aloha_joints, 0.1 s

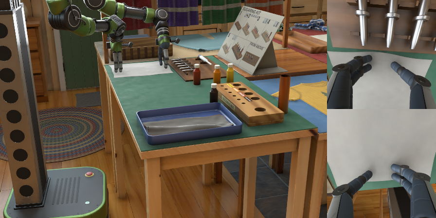R joints -53 10 72 32 -55 125, 339 195 817, 0 -1 -100, 9 -100 1, 41, tips 0 -29 145, 12 29 146, -12 29 146. L joints 7 21 56 40 -81 80, 580 213 817, 0 1 -100, 9 -100 -1, 42, tips 0 30 145, 12 -29 146, -12 -29 147. Torso joints 748. Base. Camera 325 -1885 1389, 11 93 -36, 99 -13 -3
[0.122, 0.372, 0.975, 0.697, -1.417, 1.400, 0.33, 0.000, 0.030, 0.145, 0.012, -0.029, 0.146, -0.012, -0.029, 0.147, -0.919, 0.176, 1.250, 0.554, -0.955, 2.183, 0.33, 0.000, -0.029, 0.145, 0.012, 0.029, 0.146, -0.012, 0.029, 0.146, 0.748, 0.000, 0.000, 0.000]

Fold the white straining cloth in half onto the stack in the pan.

[0.120, 0.375, 0.960, 0.692, -1.406, 1.396, 0.14, 0.000, 0.014, 0.141, 0.012, -0.017, 0.144, -0.012, -0.015, 0.144, -0.919, 0.180, 1.236, 0.553, -0.950, 2.180, 0.15, 0.000, -0.014, 0.141, 0.012, 0.017, 0.144, -0.012, 0.018, 0.144, 0.747, 0.000, 0.000, 0.000]
